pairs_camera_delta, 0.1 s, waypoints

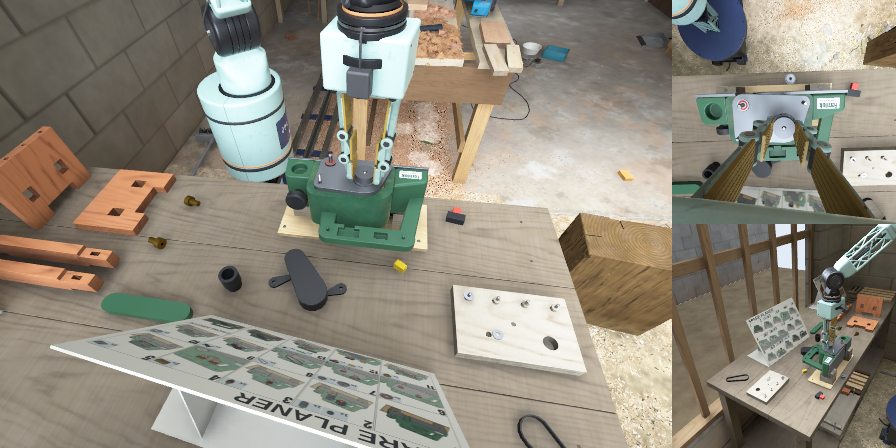R 55 -108 601, 4 64 77, 94 23 -24, 38. Camera 582, -4 -64 -77

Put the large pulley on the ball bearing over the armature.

position x=+0 y=+0 z=+0 grip=+11
